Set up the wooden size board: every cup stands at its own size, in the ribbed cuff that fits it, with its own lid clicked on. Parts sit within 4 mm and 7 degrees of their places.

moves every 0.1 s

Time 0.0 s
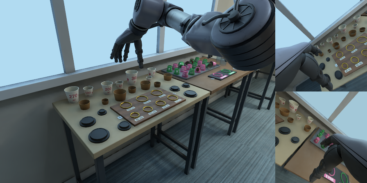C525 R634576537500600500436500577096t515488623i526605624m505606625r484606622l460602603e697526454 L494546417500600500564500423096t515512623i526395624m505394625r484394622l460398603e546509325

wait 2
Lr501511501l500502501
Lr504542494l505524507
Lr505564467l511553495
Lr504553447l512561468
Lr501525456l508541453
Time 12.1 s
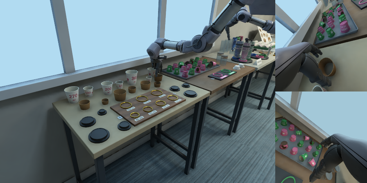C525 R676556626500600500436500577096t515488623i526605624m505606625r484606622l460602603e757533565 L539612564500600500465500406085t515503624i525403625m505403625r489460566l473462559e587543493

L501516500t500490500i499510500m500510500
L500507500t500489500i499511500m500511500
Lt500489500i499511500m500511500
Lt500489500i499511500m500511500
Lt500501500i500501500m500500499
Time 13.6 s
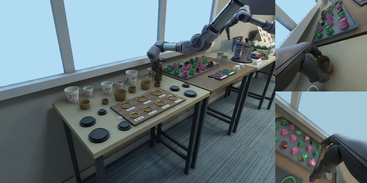C525 R676556626500600500436500577096t515488623i526605624m505606625r484606622l460602603e757533565 L539615564500600500465500406059t515491624i524417625m505417625r489460563l473462557e587542494

L496472492500495500500
L491468483500490500500
L485471471500487500500
L479478461500484499500
L476487456500484499500
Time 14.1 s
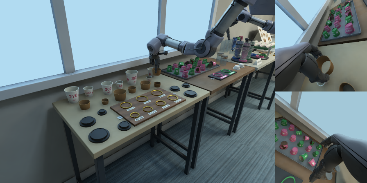C525 R676556626500600500436500577096t515488623i526605624m505606625r484606622l460602603e757533565 L533601553500600500483500401059t515491624i524417625m505417625r489460563l473462557e588548479

L474492453500483500500i500502500
L474495452500483500500
L475498453500483499500
L474499452500483500500t500497500
L474500452499483500500
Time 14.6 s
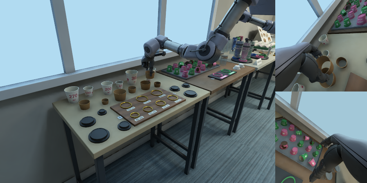C525 R676556626500600500436500577096t515488623i526605624m505606625r484606622l460602603e757533565 L519598528500600500515500401058t515491624i524417625m505417625r489460563l473462557e583546453

L475502453500484500500
L475503454500484500500
L474504453500483500500
L475504454500483500500
L475505454500484500500
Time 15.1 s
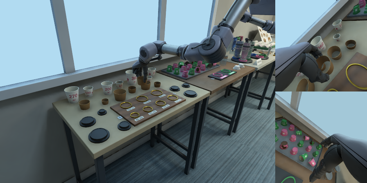C525 R676556626500600500436500577096t515488623i526605624m505606625r484606622l460602603e757533565 L505599503501600501544500410058t515490624i524417625m505417625r489460563l473462557e578538432

L475506454499484501500
L474508453499483501500
L475509454500483500500
L475510454500483500500
L475511454500484500500
